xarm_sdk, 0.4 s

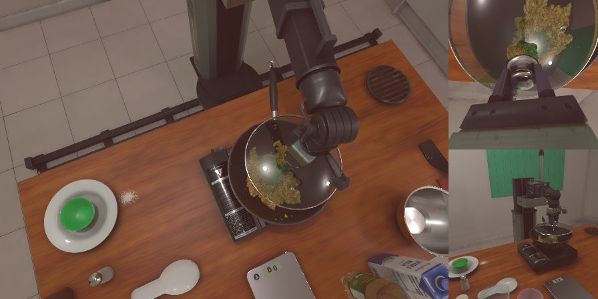R 662 -160 265, 0 0 -100, 28 -96 0, 40. Camera 728 -420 840, -25 15 -96, 41 91 4
arm.set_servo_cartesian([662.4, -159.8, 264.9, -179.9, 0.0, 16.2])
arm.set_gripper_position(362)

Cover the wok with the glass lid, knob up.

arm.set_servo_cartesian([668.5, -191.0, 264.9, -180.0, 0.1, 16.4])
arm.set_gripper_position(272)
